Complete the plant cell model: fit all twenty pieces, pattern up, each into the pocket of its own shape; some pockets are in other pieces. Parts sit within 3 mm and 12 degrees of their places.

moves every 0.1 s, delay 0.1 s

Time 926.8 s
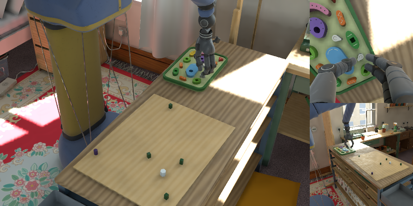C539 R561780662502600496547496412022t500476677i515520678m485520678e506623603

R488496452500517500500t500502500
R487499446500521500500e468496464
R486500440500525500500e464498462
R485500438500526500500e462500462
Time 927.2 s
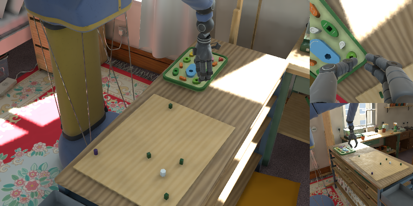C539 R556777642502600496526496403019t500478677i515520678m485520678e495621589

R484501436500527500500e460501462
R484501437500527500500e461502466
R485501436500528500500e460503468
R485500437500527499500
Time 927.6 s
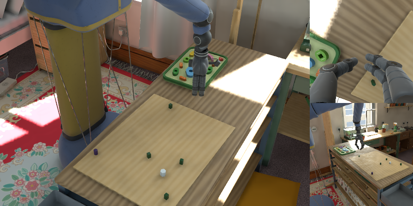C539 R550777614500600497486497401019t500479677i515520678m485520678e479623572

R484500436500527499500
R484500435500527500500
R485500437500527500500
R485500437500527500500e457524472
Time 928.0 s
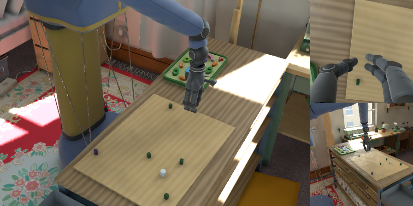C539 R544777586500600498448498415019t500479677i515520678m485520678e462627559

R484500436500527500500e455535471
R483501436500527500500e463526479
R485500439499526500500
R486500444499524500500
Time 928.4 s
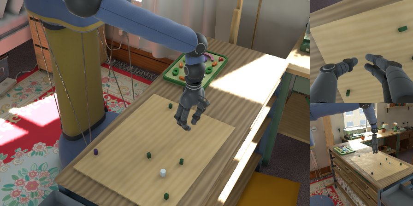C539 R538777558500600499418499442019t500479677i515520678m485520678e444638548

R488499450500521500500e478518490
R489500455500519500500e480520491
R489502459499515500500e488512495
R492501465499510500500
